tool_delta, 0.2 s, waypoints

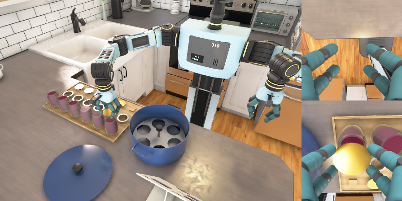R -190 611 659, 0 100 0, -86 0 50, 44, tips 19 -30 131, 19 30 131, -19 30 131, -19 -30 131. L 441 534 564, 0 100 0, -85 0 52, 38, tips 18 27 131, 19 -27 131, -19 -27 131, -19 27 131. Base. Camera 754, 0 64 77, 100 -1 0

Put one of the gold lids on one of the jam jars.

R499500517500500500497t500500500i500498500m500498500r500502500 L500500500500500500499t500500500i500499500m500500500r500500500 B500500500
